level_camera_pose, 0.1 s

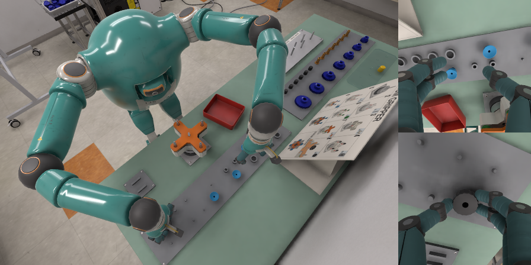R -149 726 66, 1 100 0, -41 0 -91, 29, tips 0 -24 145, 12 22 146, -12 23 146. L 145 624 263, 5 100 3, -86 6 -51, 51, tips 0 35 145, 12 -34 147, -12 -33 146. Base. Camera 756, -4 87 50, 100 5 0
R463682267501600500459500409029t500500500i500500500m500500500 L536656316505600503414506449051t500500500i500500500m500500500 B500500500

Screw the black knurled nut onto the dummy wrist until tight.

R463681267501600500459500409014t500515495i500488497m500488497 L536656316505600503414506449052i500499500
